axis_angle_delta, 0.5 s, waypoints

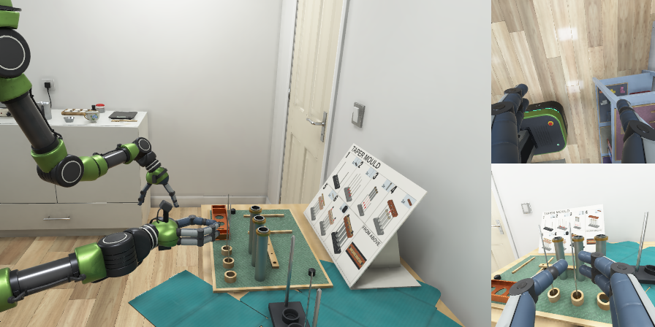R 607 9 954, 99 17 -1, 17 -99 1, 15, tips 0 -17 146, 12 16 147, -12 15 147. L 441 594 749, 1 0 -100, 96 -28 1, 126, tips 0 75 145, 12 -74 147, -12 -74 147. Base. Camera 532 -807 1407, 17 93 -33, 98 -17 5

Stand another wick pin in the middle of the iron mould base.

right position: 3.9 0.8 0.1; rotation: -0.27 -0.95 0.17 0.8; gripper: 1.5; thumb: 0.0 -0.1 0.0; index: 0.0 0.0 0.0; middle: 0.0 0.0 0.0
left position: 0.0 0.0 0.0
base: 0.0 0.0 0.0
